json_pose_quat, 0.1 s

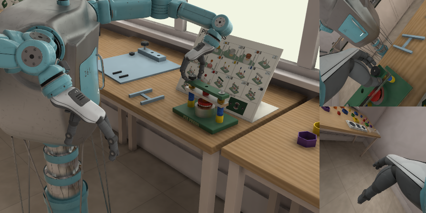R 271 -480 257, 0 0 -100, 96 -29 0, 96, tips 15 -12 123, 21 106 124, 4 106 125. L 474 230 152, -2 -2 -100, 85 53 -2, 44, tips 15 -18 124, 24 -76 125, 6 -77 125. Base. Camera 496 -1176 710, -9 89 -44, 99 11 1
{"right": {"position": [0.271, -0.480, 0.257], "rotation": [0.001, -0.804, -0.594, 0.001], "gripper": 0.096, "thumb": [0.015, -0.012, 0.123], "index": [0.021, 0.106, 0.124], "middle": [0.004, 0.106, 0.125]}, "left": {"position": [0.474, 0.230, 0.152], "rotation": [0.004, -0.486, -0.874, 0.012], "gripper": 0.044, "thumb": [0.015, -0.018, 0.124], "index": [0.024, -0.076, 0.125], "middle": [0.006, -0.077, 0.125]}, "base": [0.000, 0.000, 0.000]}

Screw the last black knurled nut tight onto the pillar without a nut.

{"right": {"position": [0.270, -0.479, 0.258]}, "left": {"position": [0.473, 0.230, 0.155], "rotation": [0.001, -0.263, -0.965, 0.013], "middle": [0.006, -0.076, 0.125]}}
